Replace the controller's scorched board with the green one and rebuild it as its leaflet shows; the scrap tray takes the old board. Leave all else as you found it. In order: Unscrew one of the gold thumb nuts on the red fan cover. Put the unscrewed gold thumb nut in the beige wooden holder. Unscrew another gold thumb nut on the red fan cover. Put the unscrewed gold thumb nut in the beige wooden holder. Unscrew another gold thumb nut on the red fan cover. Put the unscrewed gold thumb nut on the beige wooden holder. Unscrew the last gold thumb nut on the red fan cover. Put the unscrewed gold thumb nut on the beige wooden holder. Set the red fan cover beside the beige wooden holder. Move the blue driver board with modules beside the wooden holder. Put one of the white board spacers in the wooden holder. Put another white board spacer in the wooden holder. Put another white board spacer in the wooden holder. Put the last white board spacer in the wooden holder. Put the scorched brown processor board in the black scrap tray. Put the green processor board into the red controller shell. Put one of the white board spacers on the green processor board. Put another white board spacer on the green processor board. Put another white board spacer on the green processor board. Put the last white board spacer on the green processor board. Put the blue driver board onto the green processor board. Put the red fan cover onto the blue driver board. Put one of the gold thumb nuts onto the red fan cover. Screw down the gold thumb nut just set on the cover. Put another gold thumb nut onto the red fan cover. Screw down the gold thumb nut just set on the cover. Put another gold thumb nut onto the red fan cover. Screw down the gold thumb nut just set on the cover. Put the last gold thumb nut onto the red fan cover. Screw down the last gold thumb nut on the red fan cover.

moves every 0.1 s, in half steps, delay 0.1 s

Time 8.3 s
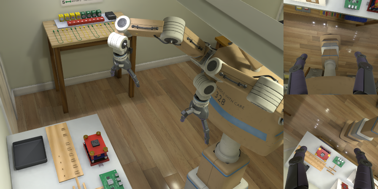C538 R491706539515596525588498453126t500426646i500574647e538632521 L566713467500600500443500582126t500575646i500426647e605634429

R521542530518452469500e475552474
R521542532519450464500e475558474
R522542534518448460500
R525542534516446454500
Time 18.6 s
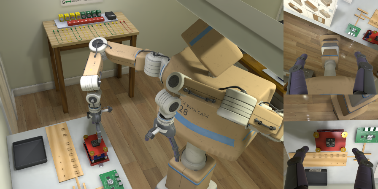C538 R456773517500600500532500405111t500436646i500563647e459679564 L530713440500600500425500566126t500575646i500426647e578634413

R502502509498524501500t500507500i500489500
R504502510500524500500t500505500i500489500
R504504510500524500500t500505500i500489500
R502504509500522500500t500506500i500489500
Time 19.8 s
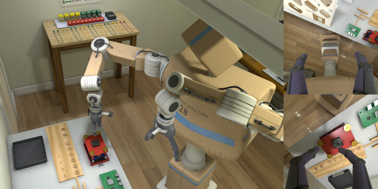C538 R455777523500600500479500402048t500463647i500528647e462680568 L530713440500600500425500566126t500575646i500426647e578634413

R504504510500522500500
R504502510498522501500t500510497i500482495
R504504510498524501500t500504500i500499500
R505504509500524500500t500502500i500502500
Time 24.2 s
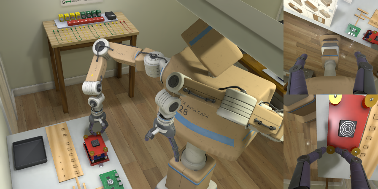C538 R455793533500600500410500456021t500481646i500518646e464684571 L530713440500600500425500566126t500575646i500426647e578634413

R503496500500434500500i500484494
R503496500500406500500
R503496500500396500500e495498494
R503496500498396501500t500511496
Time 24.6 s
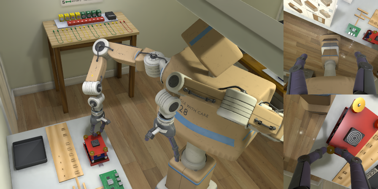C538 R455793533501600500452501412020t500481646i500518646e463684571 L530713440500600500425500566126t500575646i500426647e578634413

R503498500498394501500
R503498500500394500500
R503496500500394500500
R502498499500394500500
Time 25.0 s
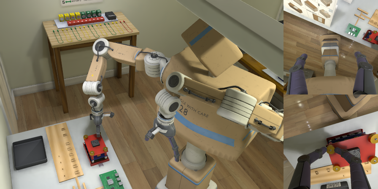C538 R455793534500600500530500405020t500481646i500517646e464683571 L530713440500600500425500566126t500575646i500426647e578634413

R503498497500396500500
R504496499500396500500
R504496499498396501500
R504498499498394501500
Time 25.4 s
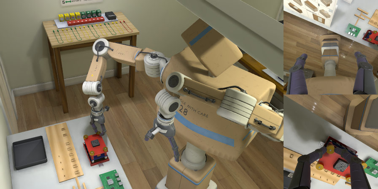C538 R455793534500600500589500454019t500481646i500517646e464684571 L530713440500600500425500566126t500575646i500426647e578634413

R504498499500394500500
R504498499500394500500
R504498499500394500500
R504496499500394500500
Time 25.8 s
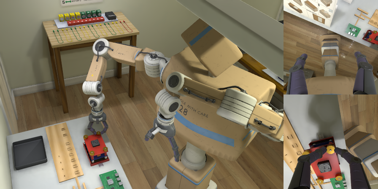C538 R455793534500600500595500532019t500481646i500517646e464684571 L530713440500600500425500566126t500575646i500426647e578634413

R504498499500396500500
R504498499500394500500e495498494
R504498499500396500500
R504498499498396501500
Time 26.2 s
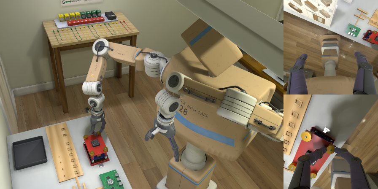C538 R455793533500600500544500590019t500482646i500518646e463683571 L530713440500600500425500566126t500575646i500426647e578634413

R506498500500394500500
R506498500500392500500
R506498500500396500500
R506498500500394500500
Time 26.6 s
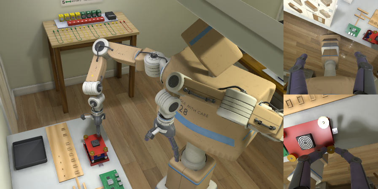C538 R455793533500600500467500594019t500482646i500518646e464683571 L530713440500600500425500566126t500575646i500426647e578634413

R506498500500394500500
R506498500499418498500
R506498500499460498500
R506498500500490500500
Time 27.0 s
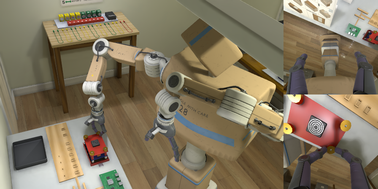C538 R455793533500600500421500561019t500482645i500518646e464683571 L530713440500600500425500566126t500575646i500426647e578634413

hold
hold
R506498500500506500500t500505498i500492498
R506498500500516500500t500499500i500499500
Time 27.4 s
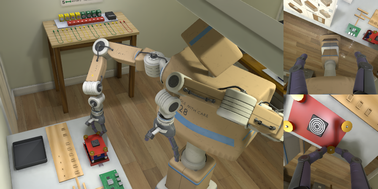C538 R455793533500600500421500561019t500482645i500518646e464684571 L530713440500600500425500566126t500575646i500426647e578634413

R506498500500550500500t500498500i500502500
R504498502500586500500t500496500i500503500
R504498502500600500500
R503498500500604500500
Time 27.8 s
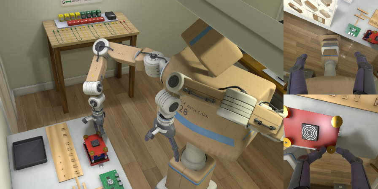C538 R456793534500600500465500594026t500479646i500522646e464684571 L530713440500600500425500566126t500575646i500426647e578634413

R503496500500602500500t500498500i500501500
R503496500500602500500i500501500
R503496500500602500500
R503496500500602500500t500499500i500501500
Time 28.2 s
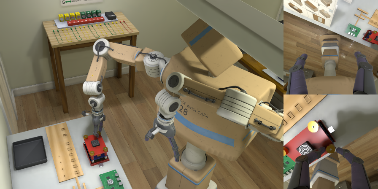C538 R456793533500600500541500591029t500477646i500523646e464684571 L530713440500600500425500566126t500575646i500426647e578634413

R503498500500604500500
R503498500500606500500e493496495
R503496500500602500500
R502494499501604502500
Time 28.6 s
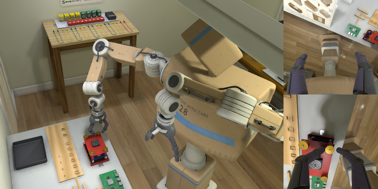C538 R455793533500600499593500536030t500476646i500523646e464683571 L530713440500600500425500566126t500575646i500426647e578634413

R504498502500604500500
R503498500500604500500
R503496500500602500500
R503496500500604500500
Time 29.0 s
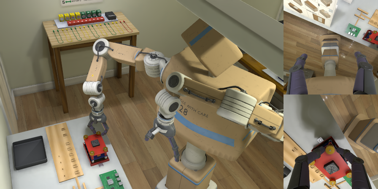C538 R456793533500600500591500459030t500476646i500523646e464684571 L530713440500600500425500566126t500575646i500426647e578634413

R503496500500604500500
R503496500500604500500
R503498500500604500500
R503498500500604500500
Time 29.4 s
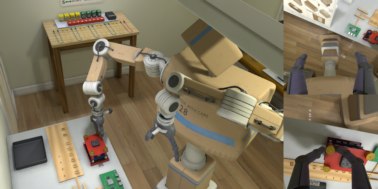C538 R456793534500600500535500406030t500476646i500523646e464684571 L530713440500600500425500566126t500575646i500426647e578634413

R503496500500604500500
R503496500500604500500
R503496500500604500500
R503496500500602500500
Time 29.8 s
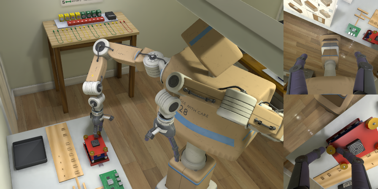C538 R455793534500600500458500409030t500476646i500523646e464684572 L530713440500600500425500566126t500575646i500426647e578634413

R503496500500602500500
R503498500500604500500
R503498500500604500500e495496497
R502496499501598502500
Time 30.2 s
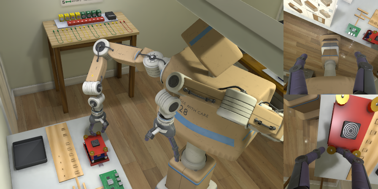C538 R456793534501600500406501465030t500476646i500523646e464684571 L530713440500600500425500566126t500575646i500426647e578634413

R503496497501560502500
R506496500500520500500
hold
hold
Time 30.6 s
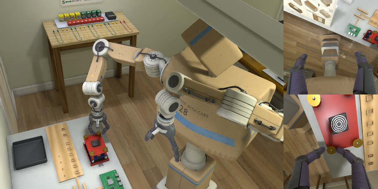C538 R456793533500600500400501491030t500476646i500523646e464684571 L530713440500600500425500566126t500575646i500426647e578634413

R503498500t500504500i500495500
hold
hold
Rt500504500i500501500
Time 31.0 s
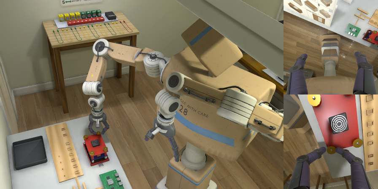C538 R455793533500600500400500491024t500480646i500520647e464684571 L530713440500600500425500566126t500575646i500426647e578634413

Rt500504501i500501500
hold
Rt500500499i500498500
Rt500503498i500491498
Rt500508496i500485495
Rt500510496i500483494
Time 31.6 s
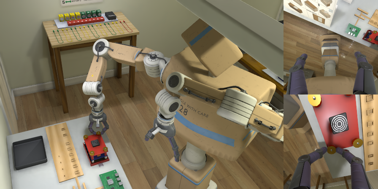C538 R456793533500600500400500491021t500483645i500520647e464684571 L530713440500600500425500566126t500575646i500426647e578634413

R503496500500494500500i500485494
R503496500500454500500t500510497
R503496500498412501500i500485495
R503496500498396501500
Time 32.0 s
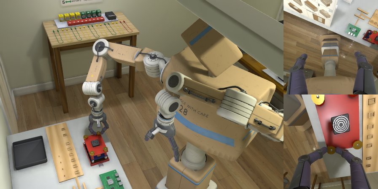C538 R455793534500600500405501468019t500483645i500519646e464684571 L530713440500600500425500566126t500575646i500426647e578634413

R503496500500390500500
R503496500500390500500
R503496497500390500500
R503496497500388500500
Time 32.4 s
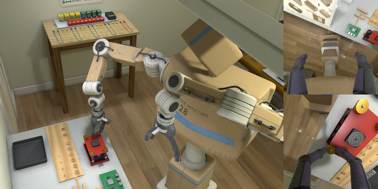C538 R455793534500600500459500409019t500483646i500519646e464684571 L530713440500600500425500566126t500575646i500426647e578634413

R504496499500390500500
R504496499500390500500
R504496499500390500500
R504496499500390500500
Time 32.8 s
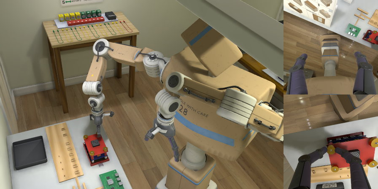C538 R455793534500600500540500408019t500483646i500518646e464684572 L530713440500600500425500566126t500575646i500426647e578634413

R504496499500390500500
R504498499500392500500e495496497
R504498499500390500500
R504496499500390500500
